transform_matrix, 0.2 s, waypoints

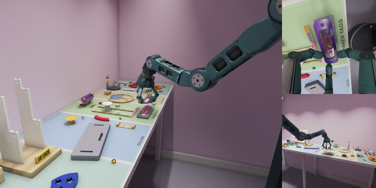R 477 -405 73, 1 0 -100, -53 85 0, 38, tips 0 -26 138, 27 16 138, -21 12 136. Base. Camera 490 581 428, 1 -95 -30, -100 -2 3
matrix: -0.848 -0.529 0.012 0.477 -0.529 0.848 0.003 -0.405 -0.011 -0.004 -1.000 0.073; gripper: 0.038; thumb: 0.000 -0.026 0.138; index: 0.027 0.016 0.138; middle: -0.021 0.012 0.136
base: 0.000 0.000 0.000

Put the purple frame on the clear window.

matrix: -0.848 -0.529 0.011 0.476 -0.529 0.849 0.003 -0.404 -0.011 -0.003 -1.000 0.059; gripper: 0.023; thumb: 0.000 -0.019 0.135; index: 0.018 0.013 0.134; middle: -0.018 0.012 0.135
